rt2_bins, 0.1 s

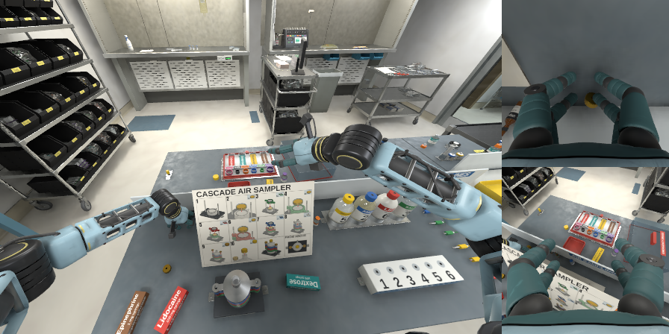R 542 -159 381, 74 34 -58, 42 -91 1, 83, tips 19 -50 131, 19 49 131, -19 49 131, -19 -49 131. L 541 245 24, 21 1 -98, -1 100 1, 24, tips 18 20 131, 19 -20 131, -19 -20 131, -19 20 131. Base. Camera 137 -8 699, 73 -7 -68, -10 -100 0

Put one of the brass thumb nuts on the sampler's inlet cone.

0 128 128 128 128 128 128 67 128 128 128 128 128 128 128 128 128 128 128 128 129 129 135 127 130 129 200 128 128 128 128 128 128 128 128 128 128 128 128 128 128 128
